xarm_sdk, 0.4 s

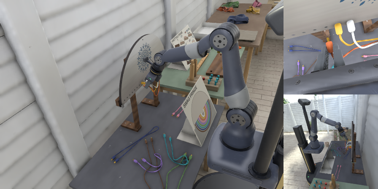R 585 -58 342, 48 -1 -87, 4 -100 3, 13. Base. Camera 28 868 1040, 45 -69 -57, -87 -48 -10
arm.set_servo_cartesian([584.9, -57.9, 342.4, 177.8, -28.9, 3.6])
arm.set_gripper_position(104)
base.move(0.0, 0.0, 0.0)

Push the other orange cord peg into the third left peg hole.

arm.set_servo_cartesian([598.8, -57.6, 339.1, 180.2, -31.0, -0.9])
arm.set_gripper_position(0)
base.move(0.2, 0.0, 0.0)
